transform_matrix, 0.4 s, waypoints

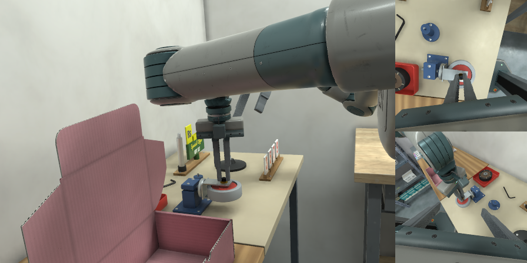R 472 -360 263, 21 64 -74, 70 -63 -34, 128. L 514 -231 107, -1 0 -100, -96 -28 0, 12. Base. Camera 170 715 494, 39 -89 -24, -92 -38 -8
right matrix: 0.687 0.696 0.209 0.472 0.445 -0.630 0.637 -0.360 0.575 -0.345 -0.742 0.263; gripper: 0.128
left matrix: 0.276 -0.961 -0.006 0.514 -0.961 -0.276 0.002 -0.231 -0.004 0.005 -1.000 0.107; gripper: 0.012
base: 0.000 0.000 0.000

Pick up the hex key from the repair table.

right matrix: 0.686 0.695 0.213 0.522 0.443 -0.632 0.635 -0.350 0.576 -0.342 -0.742 0.233; gripper: 0.080
left matrix: 0.282 -0.959 -0.003 0.513 -0.959 -0.282 0.002 -0.226 -0.003 0.003 -1.000 0.132; gripper: 0.046
base: 0.000 0.000 0.001
